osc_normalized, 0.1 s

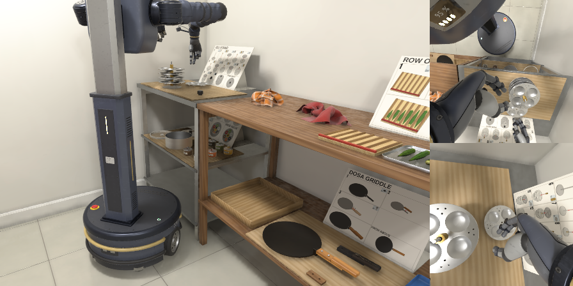R 581 -139 1024, -48 -7 -88, 87 14 -48, 30, tips 15 24 125, 24 69 125, 7 69 125, -10 40 66, -22 39 59. L 316 -49 1171, 82 7 -56, 56 5 83, 21, tips 15 -29 124, 24 -65 126, 6 -65 125, -10 -40 66, -21 -39 59. Base. Camera -1332 -841 1168, 91 26 -33, 28 -96 2

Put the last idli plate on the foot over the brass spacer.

[0.017, -0.042, -0.156, 0.000, 0.047, -0.159, 0.38, 0.000, 0.000, 0.000, 0.000, 0.000, 0.000, 0.000, 0.000, 0.000, 0.000, 0.000, 0.000, 0.000, 0.000, 0.000, 0.000, 0.000, 0.000, 0.000, 0.000, 0.000, 0.56, 0.000, 0.000, 0.000, 0.000, 0.000, 0.000, 0.000, 0.000, 0.000, 0.000, 0.000, 0.000, 0.000, 0.000, 0.000, 0.000, 0.000, 0.000]
